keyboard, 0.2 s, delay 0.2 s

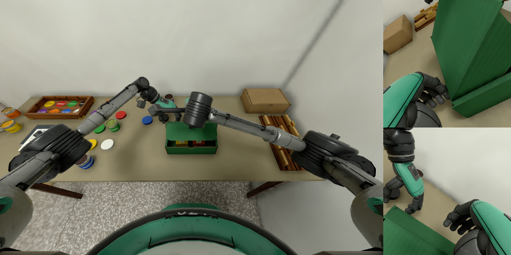R -1 376 325, 0 99 13, 1 -13 99, 50, tips 15 15 124, 21 80 125, 4 81 125, -13 81 122, -27 83 109. L -111 510 424, -2 99 -13, -100 -2 -6, 50, tips 15 -14 124, 21 -79 125, 4 -79 125, -13 -80 121, -28 -82 109. Base. Head 0 49. Camera 1346, 0 80 60, 100 0 0

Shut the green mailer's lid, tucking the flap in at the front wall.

R> r1 s8 thumb 0 -1 -1 L> s1
